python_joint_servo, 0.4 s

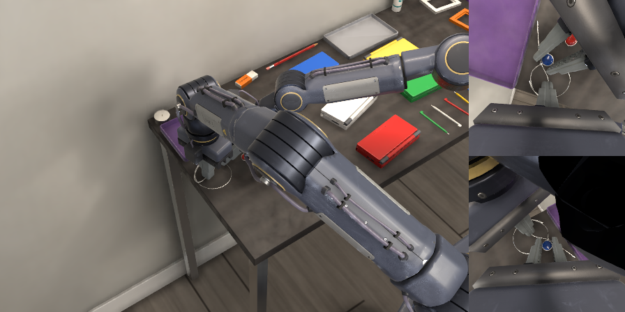R joints -22 83 33 45 -40 35 -18, 618 275 19, 28 59 -76, 90 -44 0, 21. L joints 14 50 8 64 -29 65 -70, 599 326 13, 0 0 -100, -96 -29 0, 0. Torso joints 416. Camera -58 651 940, 55 -33 -77, -54 -84 -3
right.servo_j([-0.376, 1.447, 0.574, 0.790, -0.701, 0.617, -0.316])
right.gripper.move(0.021)
left.servo_j([0.252, 0.880, 0.140, 1.110, -0.504, 1.143, -1.230])
left.gripper.move(0.000)
torso.move(0.416)

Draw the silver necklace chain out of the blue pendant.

right.servo_j([-0.292, 1.469, 0.693, 0.770, -0.668, 0.711, -0.580])
right.gripper.move(0.000)
left.servo_j([0.273, 0.754, 0.132, 1.335, -0.511, 1.044, -1.196])
